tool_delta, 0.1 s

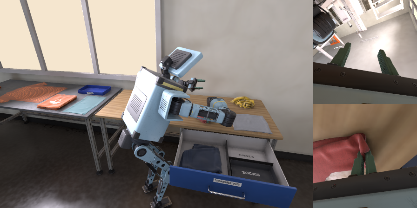R 422 834 1343, -6 99 14, 42 15 -90, 6. L 393 550 1498, 77 -18 -61, 36 -66 66, 65. Base. Camera 1031, -1 44 90, 100 3 0

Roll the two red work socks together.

R500501503500500500501 L511481503507506469500 B500500500
